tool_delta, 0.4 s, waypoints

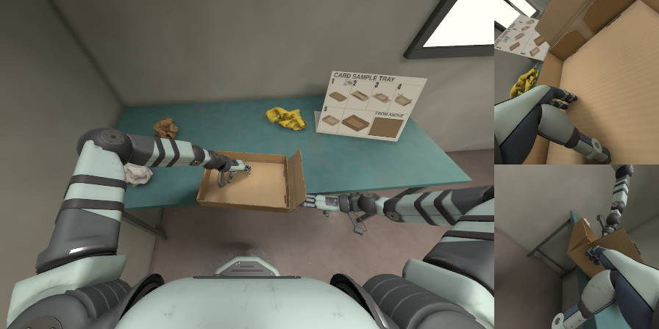R 250 651 233, -33 94 8, -92 -34 21, 81, tips 12 -32 89, 18 110 89, 4 112 90, -11 111 87. L -38 653 394, 2 100 2, -89 3 -46, 81, tips 16 13 103, 18 -87 105, 4 -95 104, -10 -90 103. Base. Head 0 55. Camera 1464, 0 82 58, 100 0 0

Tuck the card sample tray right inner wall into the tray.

R472519493514505485499t500499499i500501500m499503498r500499501 L498507514497501500496t497495502i500499500m499506502r500500500 B500500500
